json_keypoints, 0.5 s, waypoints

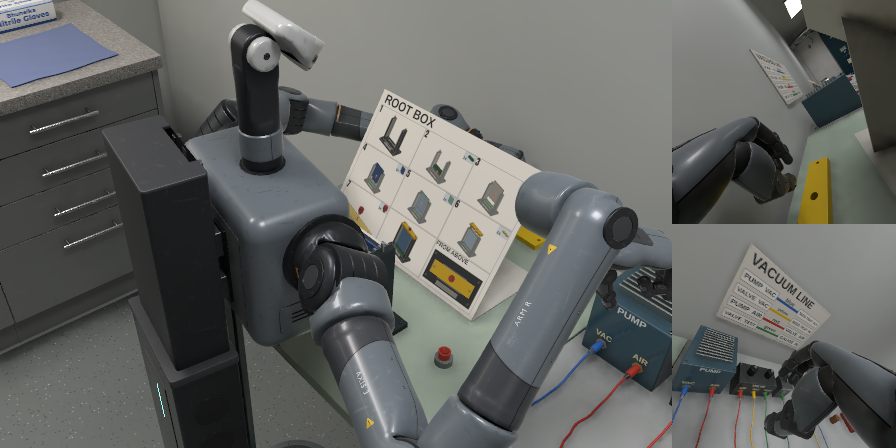R 369 -445 315, 22 -8 -97, 90 -37 24, 54, tips 17 11 124, 27 81 125, 6 82 125, -13 40 66. L 645 49 73, 18 -53 -83, -40 72 -56, 13, tips 17 -32 123, 25 -61 124, 6 -61 124, -13 -40 67. Base. Camera -309 -843 943, 40 69 -60, 87 -50 0
{"right": {"points": [342.5, -434.8, 431.8, 336.2, -431.0, 306.4, 402.4, -458.5, 324.0], "thumb": [17.0, 11.5, 124.0], "index": [26.7, 81.4, 125.1], "middle": [5.6, 82.2, 125.0], "ring": [-13.1, 40.5, 66.5]}, "left": {"points": [622.9, 113.6, 172.2, 638.2, 61.2, 64.1, 651.3, 37.7, 82.3], "thumb": [17.0, -32.2, 123.3], "index": [24.8, -61.3, 124.4], "middle": [5.6, -61.1, 124.3], "ring": [-13.1, -40.2, 66.8]}, "base": [0.0, 0.0, 0.000]}

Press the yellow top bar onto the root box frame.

{"right": {"points": [342.5, -434.8, 431.8, 336.0, -430.9, 306.4, 402.6, -458.6, 324.1], "index": [26.9, 81.1, 125.0], "middle": [5.6, 82.2, 125.1], "ring": [-13.3, 40.4, 65.8]}, "left": {"points": [616.5, 93.3, 136.4, 635.6, 42.2, 28.3, 650.5, 19.6, 46.5], "thumb": [16.8, -32.0, 124.2], "index": [24.7, -61.8, 124.6], "middle": [5.6, -60.9, 125.1], "ring": [-13.1, -39.9, 67.4]}, "base": [0.1, 0.0, 0.000]}
